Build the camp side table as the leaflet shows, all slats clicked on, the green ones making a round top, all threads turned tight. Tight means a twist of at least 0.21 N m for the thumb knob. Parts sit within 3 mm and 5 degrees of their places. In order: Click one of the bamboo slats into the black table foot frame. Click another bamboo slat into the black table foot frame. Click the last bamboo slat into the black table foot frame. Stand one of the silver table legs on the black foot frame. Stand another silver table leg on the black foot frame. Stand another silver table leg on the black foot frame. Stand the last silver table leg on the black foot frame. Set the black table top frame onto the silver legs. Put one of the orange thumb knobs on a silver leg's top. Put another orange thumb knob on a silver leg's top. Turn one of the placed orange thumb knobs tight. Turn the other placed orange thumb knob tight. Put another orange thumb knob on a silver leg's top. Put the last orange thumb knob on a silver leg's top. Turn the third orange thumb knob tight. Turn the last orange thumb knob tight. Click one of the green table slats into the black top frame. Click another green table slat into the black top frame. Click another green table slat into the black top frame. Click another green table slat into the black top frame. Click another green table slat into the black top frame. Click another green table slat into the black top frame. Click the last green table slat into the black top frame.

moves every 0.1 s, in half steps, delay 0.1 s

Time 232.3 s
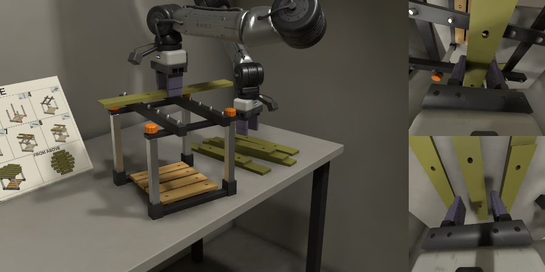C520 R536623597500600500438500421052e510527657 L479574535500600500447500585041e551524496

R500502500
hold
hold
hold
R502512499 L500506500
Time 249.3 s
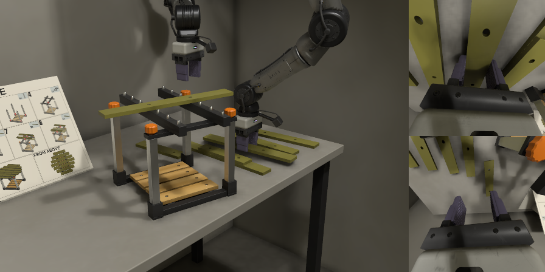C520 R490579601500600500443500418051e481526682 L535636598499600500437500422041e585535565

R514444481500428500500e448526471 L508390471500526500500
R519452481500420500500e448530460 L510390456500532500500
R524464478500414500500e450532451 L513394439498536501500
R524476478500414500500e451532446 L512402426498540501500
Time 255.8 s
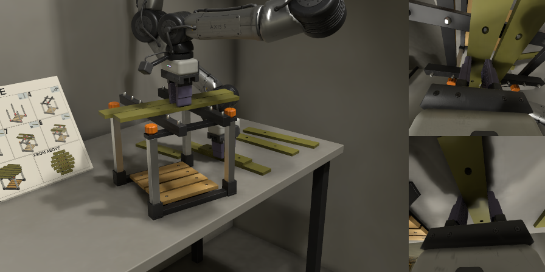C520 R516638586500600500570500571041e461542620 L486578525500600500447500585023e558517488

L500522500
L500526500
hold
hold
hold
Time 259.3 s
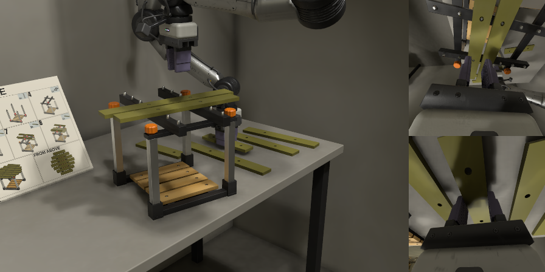C520 R520638611500600500570500571041e459542636 L486557525500600500447500585023e556512483

R498510501500500500510
hold
hold
hold
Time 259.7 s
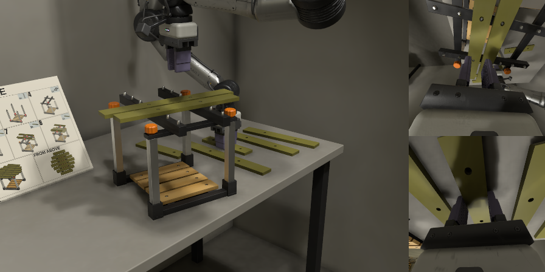C520 R519640611500600500570500571041e461542635 L486557525500600500447500585023e556512483

hold
hold
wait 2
R500484500 L504500495
R500466496e473500503 L510498486
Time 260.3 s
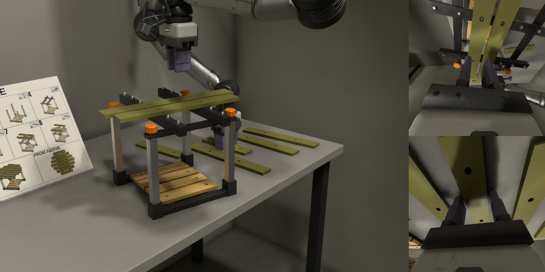C520 R519640611500600500570500571051e461542635 L486557525500600500447500585023e556512483

R499452479e470500493 L524500463
R499452453 L538502440
R497460421 L548502424
R490470399 L547500425
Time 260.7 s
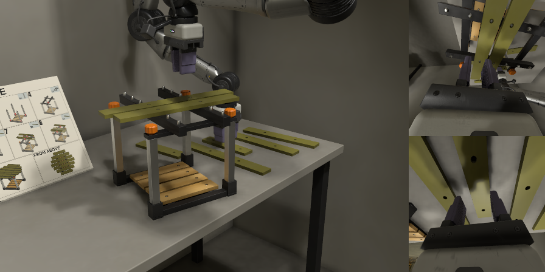C520 R519632607500600500570500571051e455542634 L490557518500600500447500585023e563508480

R484478401 L534498445
R483484421 L518498469
R487498458 L506500491
R495510484
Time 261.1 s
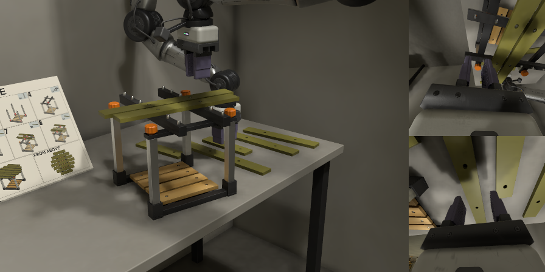C520 R517627588500600500570500571051e454542625 L497557506500600500447500585023e573500477

hold
R500504500
hold
hold
R502516499
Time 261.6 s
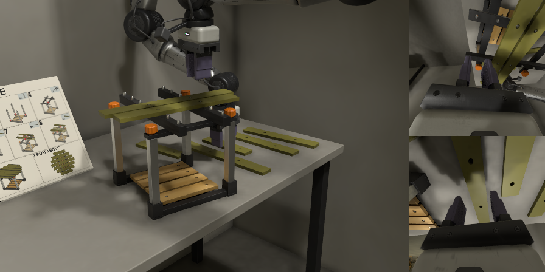C520 R516628586500600500570500571051e455542623 L498557506500600500447500585023e573500477

R502532499501500502500
R503548498501498502500
R502554499
R502546499
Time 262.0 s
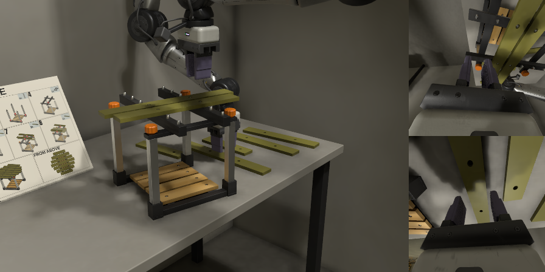C520 R516634586500600500570500571051e459542621 L498557506500600500447500585023e573500477

R500528500e519498485
R500512500e505498490
hold
hold
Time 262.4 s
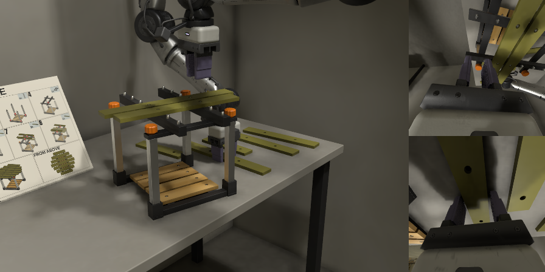C520 R516641586499600500570500572051e464542619 L498557506500600500447500585023e573500477

R500500500500500500481
R500500500
hold
hold
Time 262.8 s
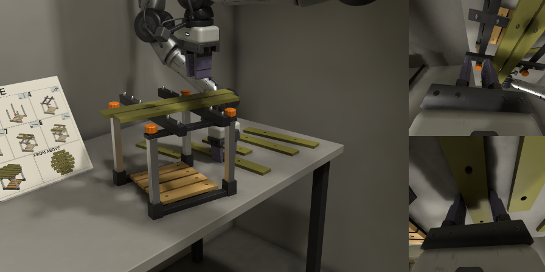C520 R516641586499600500570500572045e464542619 L497557506500600500447500585023e573500477

hold
hold
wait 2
R500484500 L510494501499504498529
R500462500 L524490504499510498500
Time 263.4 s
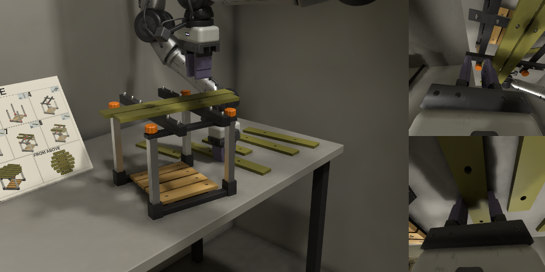C520 R516641586499600500570500572041e464542619 L498557506500600500447500585023e573500477

R502428499 L555492512500516500500
R502400499 L585498521500520500500
R505380497e443496515 L610510531500522500500
R504374495e452494507 L616520537500522500500
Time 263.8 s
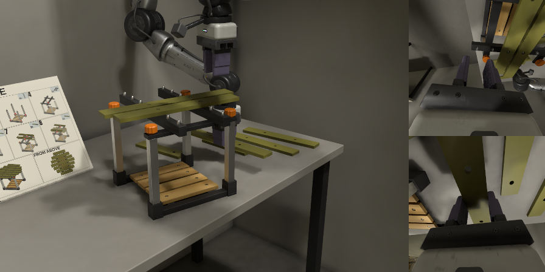C520 R517624586500600500570500572041e455542622 L511556509500600500458500591035e582496477

R506372491e465494501 L618526543500522500500
R509372487500498500500e477496493 L616528547500522500500
R507372481500490500500e483496478 L613532551500520500500
R502376473499480503500e484492460 L609534556500520500500
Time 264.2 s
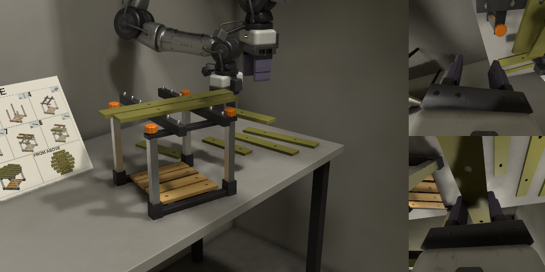C520 R518598584500600500569500572041e447541623 L534561518500600499472501596052e600487481

R489384460498464504500 L605534561500520500500
R476398449495450503500 L603536567502520499500
R457416440495440503500 L597538573502520499500
R442434435493436504500 L590538580500522500500
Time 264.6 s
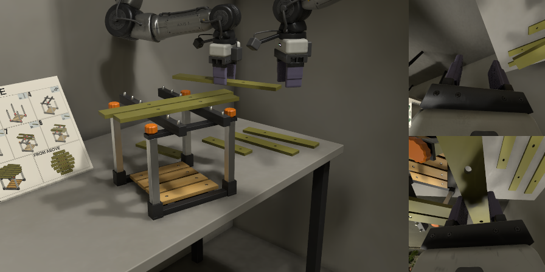C520 R516578577499600498551503586041e442538612 L553567529500600500485500599052e611481487

R425454432492436503500 L584540586500524500500
R416466433492436503500 L577540593500524500500
R406478435493438500500 L568540599500522500500
R402486437493440500500 L558540605500522500500
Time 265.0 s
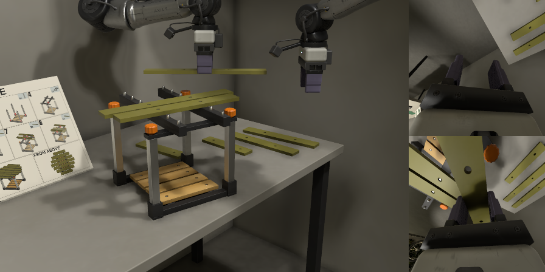C520 R502567563499600492508508599041e427528597 L571576547500600500501500600052e615485494

R397496440494442499500 L547542610499524498500
R398506442494444499500 L537542614501524497500
R412526452497450499500 L525542617502524499500
R432540465497458499500 L515542619500524500500
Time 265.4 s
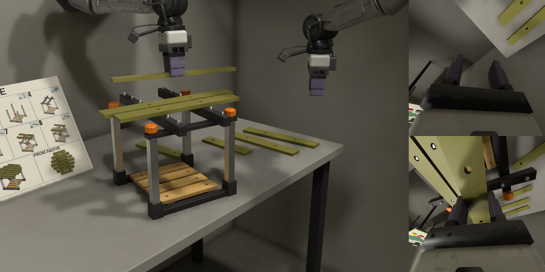C520 R479566549505599488462513592041e407513593 L582585572500600499519500598052e615500506

R463538483500474500500 L503542619500524500500
R485528495 L491544620500524500500
R497516499500498500500 L482548616502524499500
R500510500 L472550613502524499500
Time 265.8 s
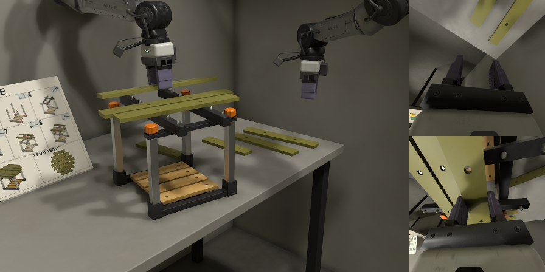C520 R472574546506599489448513585041e402508593 L582594597500600499536501593052e610516523

L464556606502522499500
R500504500 L458562601500522500500
L457574592500522500500
L460584578500520500500
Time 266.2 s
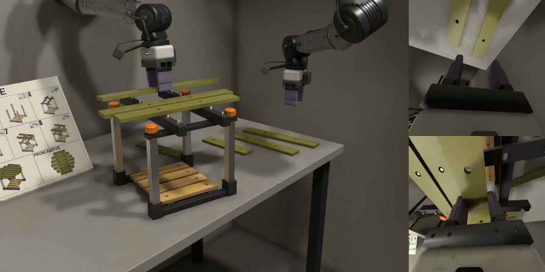C520 R472575546507599489448513585041e402508593 L574606618500600499551501586052e599529543

L466592555502518499500
L477592534501514497500
L489572512502510499500
L498544504
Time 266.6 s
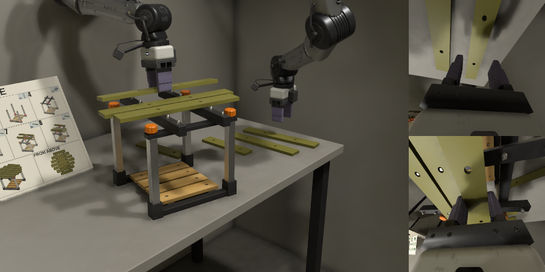C520 R472575546507599489448513585041e402509593 L568625629500600499561501579052e585536560

L503520498
L500506500500500500500
hold
hold
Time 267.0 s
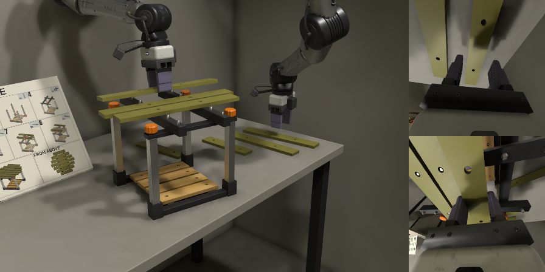C520 R472575546507599489448513585041e402509593 L568629629500600500562500579052e581537563

hold
R502506499500498500500 L502514499
R501512497 L502530499
R502520499500498500500 L500546500
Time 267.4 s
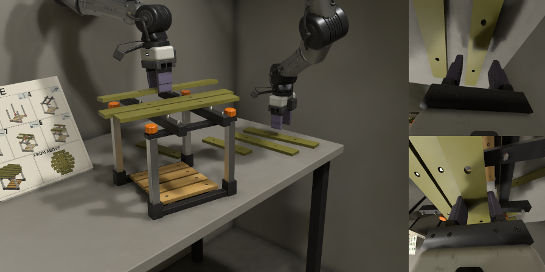C520 R472576546507599489448513584041e402509593 L568631629500600500562500579052e581537563

R500522500 L500552500
R500518500 L500544500
R499510498 L500528500
L499512498
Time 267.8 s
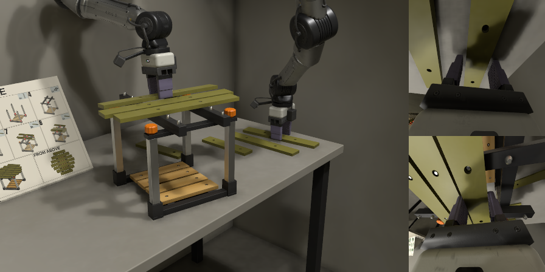C520 R472579545507599489447513584041e404510593 L568640629500600500562500579052e576537570

R500502500
hold
R500502500499498498510 L500500500502500499479
R500502500499498498506
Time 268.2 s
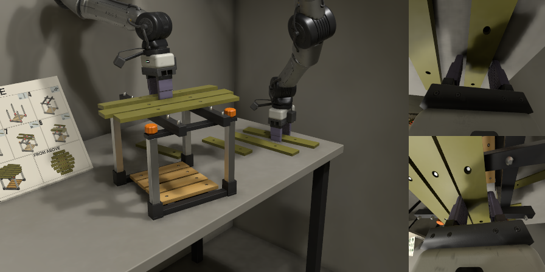C520 R472580545507599489447513584041e404510593 L568641629500600500562500579052e575538571

hold
R500502500500500500500
hold
hold
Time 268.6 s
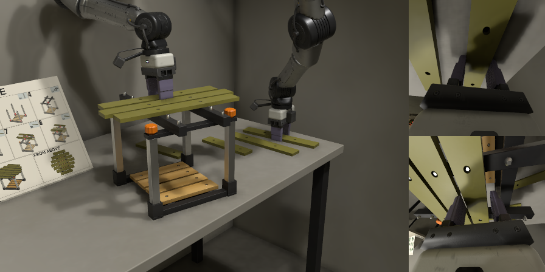C520 R472580545507599489447513584048e404510594 L568641629501600500562499579041e575538570

R502500499
R502496499507500503500
R502490499513500509500
R501486497515500512500
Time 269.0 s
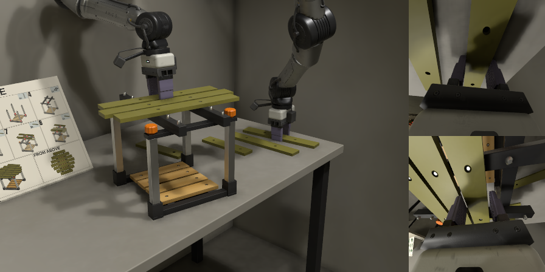C520 R472579545506599491447510584047e404510593 L568641629500600500562499579041e575538570

R500484500514500510500
R498490501510500505500
hold
hold
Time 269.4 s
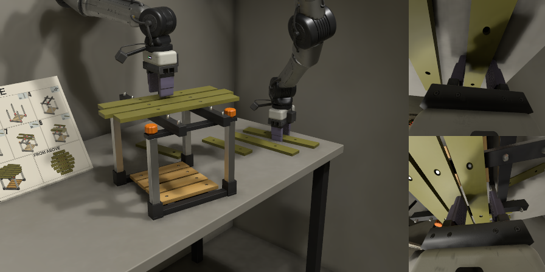C520 R472577545500600500447500585047e406509588 L568641629500600500562499579041e575538570

R500500500500500500477
hold
hold
hold
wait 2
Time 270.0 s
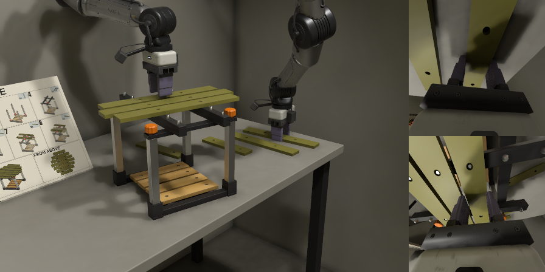C520 R472577545500600500447500585032e406509588 L568641629500600500562499579041e575538570

hold
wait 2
R500506500
R500510500
R501516502
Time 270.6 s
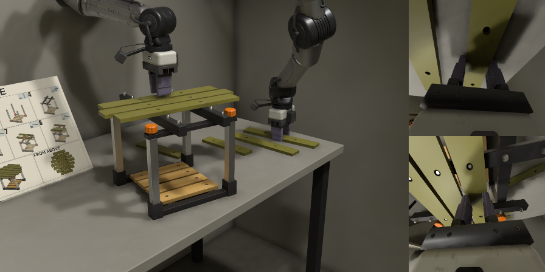C520 R472577545500600500447500585024e406509588 L568641629500600500562499579041e575538570

R501520502
R501520502
R501526502
hold
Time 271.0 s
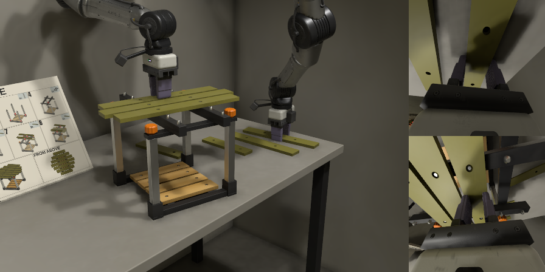C520 R472579545500600500447500585024e407509588 L568641629500600500562499579041e575537570

hold
hold
R501508502 L503484501
R497490499500502500500 L503462501
